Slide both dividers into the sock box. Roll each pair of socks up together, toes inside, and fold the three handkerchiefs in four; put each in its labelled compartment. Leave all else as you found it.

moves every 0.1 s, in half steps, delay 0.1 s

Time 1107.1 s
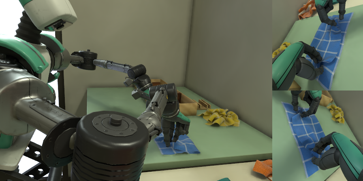C516 R536589416501600502559498581017t515531625i523562625m506563625r490540565l479540558e494542315 L527591460502600499414502550019t515470624i524436625m506436625r490459562l479461558e443540529

R496500495t500494500i500507500m500506500 L493500502502500501500t500507500i500493500m500493500r500500502
R495500494499502502500t500498500i500502500m500502500 L495500504t500502500i500498500m500498500r500500502
R496498495t500493500i500506500m500507500 L495500504t500507500i500494500m500494500
R496498495t500498500i500501500m500501500 L495500504t500502500i500498500m500498500r500501501
R496500495t500493500i500506500m500506500 L495500504t500507500i500494500m500494500
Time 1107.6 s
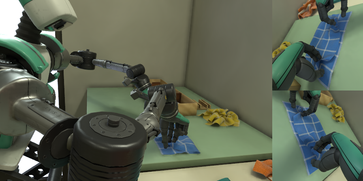C516 R534589415501600501559499581027t515526624i524568625m506568625r490540566l479540559e494542314 L525591460501600499414501550030t515475624i524431625m507430625r490459565l479461560e441540530

R495500494t500498500i500502500m500501500 L493500502t500502500i500498500m500498500
R493500492t501494500i500506500m500506500 L491500506t500504500i500496500m500496500
R493498490t501498500i500502500m500502500 L488498506i500498500m500498500
R491498488t500496500i500503500m500504500 L488498506t500503500i500498500m500498500
R491498488t500498500m500501500 L488498506i500498500m500499500
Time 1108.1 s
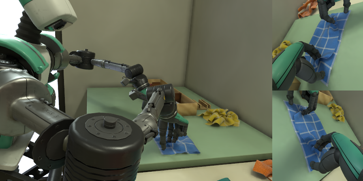C516 R533589413501600501559499581041t515519624i524575625m506575625r490540566l479540559e492542312 L523591462501600499414501550042t514481624i524425626m507425625r490460566l479461560e439540531

R493498490i500502500m500502500 L488498506i500499500
R493496490 L488496506
R495480494 L492484504
R497462498 L496470502
R498450499 L499460502
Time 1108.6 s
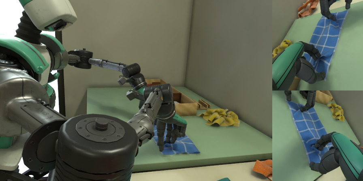C516 R531588411501600501559499580045t515517624i524577625m506577625r490540566l479540559e490541310 L521590463501600499414501550045t514483624i524423626m507424625r490460566l479461560e436539532

R500448497 L499462502
R498450499 L497462500500502500500
R500452500e503476500 L497464500
R498468499 L500476500
hold
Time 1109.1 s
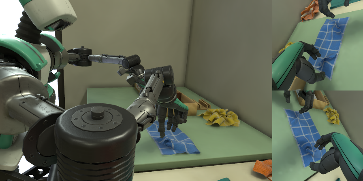C516 R531576411501600501559498581045t515517624i524577625m506577625r490540566l479540559e491537310 L520580463501600499414502551045t514483624i524423626m507424625r490460566l479461560e436536532

hold
hold
hold
R502506504501500498500t500502500i500498500m500497500
R505514506501502498500t500505500
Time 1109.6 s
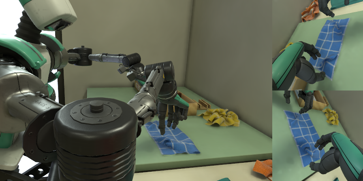C516 R531574410501600501559499581045t515517624i524577625m506577625r490540566l479540559e491536310 L520579463501600499414501551045t514483624i524423626m507424625r490460566l479461560e436536532

R507520508501504498500t500503500i500498500
R506520505501504498500t500503500i500498500m500498500
R506520505501504498500t500508499i499495500m500496499r500500498l500500499
R506520505t500503500i500495500m500496500r499500500l500499501
R507518508502502497500t500503500i500498500m500498500l500499500
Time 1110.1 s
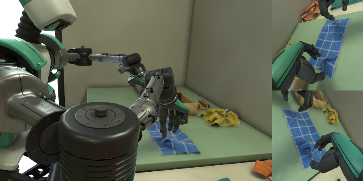C516 R533578412502600502561497579035t515523624i524573625m506573625r490540566l479540559e492537311 L520579463501600499414501551045t514483624i524423626m507424625r490460566l479461560e436536532

R507518508504504498500i500498500m500499500r500500501l500500501
R505518506t500502500m500499500
R506518505501504498500t500507498i500495499m500496499r500500498l501500499
R505516504t500501500i500499500m500499500r500499500l501500500
R502516501t500498500m500499500r500500501
